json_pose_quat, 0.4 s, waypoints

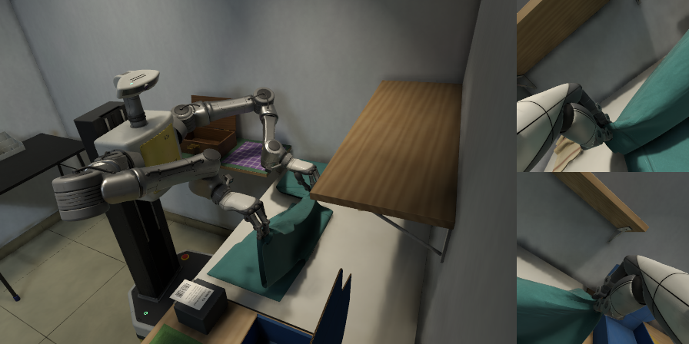R 638 -275 251, 44 -11 -89, 87 -21 45, 0, tips 17 41 135, 26 53 135, 7 54 135, -11 51 132. L 698 141 120, 40 -6 -92, -91 13 -40, 1, tips 17 -39 135, 26 -55 136, 10 -58 137, -11 -52 132. Base. Camera 931 -962 904, -33 79 -52, 94 33 -10
{"right": {"position": [0.638, -0.275, 0.251], "rotation": [0.184, 0.766, 0.599, 0.140], "gripper": 0.000, "thumb": [0.017, 0.041, 0.135], "index": [0.026, 0.053, 0.135], "middle": [0.007, 0.054, 0.135], "ring": [-0.011, 0.051, 0.132]}, "left": {"position": [0.698, 0.141, 0.120], "rotation": [0.133, -0.639, 0.741, -0.157], "gripper": 0.001, "thumb": [0.017, -0.039, 0.135], "index": [0.026, -0.055, 0.136], "middle": [0.010, -0.058, 0.137], "ring": [-0.011, -0.052, 0.132]}, "base": [0.000, 0.000, 0.000]}

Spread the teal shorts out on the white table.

{"right": {"position": [0.664, -0.249, 0.252], "rotation": [0.180, 0.754, 0.615, 0.142], "thumb": [0.023, 0.084, 0.112], "index": [0.018, 0.029, 0.123], "middle": [0.006, 0.044, 0.129]}, "left": {"position": [0.708, 0.170, 0.121], "rotation": [0.135, -0.654, 0.728, -0.154], "gripper": 0.000, "thumb": [0.023, -0.082, 0.113], "index": [0.019, -0.031, 0.124], "middle": [0.006, -0.042, 0.128]}, "base": [-0.014, -0.001, -0.033]}
